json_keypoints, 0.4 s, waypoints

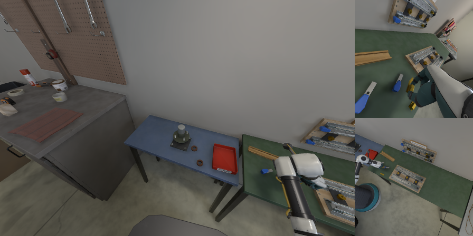R 432 -508 89, 0 0 -100, 23 -97 0, 5, tips 15 32 124, 17 61 125, 6 44 64, -10 42 56, -22 41 51. Base. Camera 75 12 698, 75 16 -64, 20 -98 0
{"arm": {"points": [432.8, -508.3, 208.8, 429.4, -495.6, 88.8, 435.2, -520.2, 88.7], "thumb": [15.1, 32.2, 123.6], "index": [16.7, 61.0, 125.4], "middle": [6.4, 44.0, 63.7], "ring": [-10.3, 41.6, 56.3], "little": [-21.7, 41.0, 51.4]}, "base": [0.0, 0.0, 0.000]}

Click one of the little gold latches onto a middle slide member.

{"arm": {"points": [454.3, -586.4, 209.7, 453.6, -576.7, 89.7, 453.9, -596.7, 89.7], "thumb": [20.1, 61.2, 111.6], "index": [20.8, 32.3, 111.8], "middle": [6.4, 44.5, 63.3], "ring": [-10.0, 42.9, 55.6], "little": [-21.6, 41.9, 50.7]}, "base": [0.0, -0.1, 0.000]}
